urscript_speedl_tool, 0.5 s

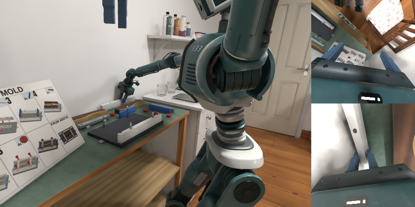R -219 385 1357, -33 92 21, 78 39 -49, 24. L -87 -46 473, 0 100 0, -4 0 -100, 110. Base. Camera 1262, 1 28 96, 100 -4 0

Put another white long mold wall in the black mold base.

speedl(in_tool([-0.001, -0.005, -0.030, 0.00, 0.00, -0.01]), a=5) # right
rq_move(255) # right
speedl(in_tool([0.000, 0.000, 0.000, 0.00, 0.00, 0.00]), a=5) # left
rq_move(0) # left
set_base([0.000, 0.000, 0.000])
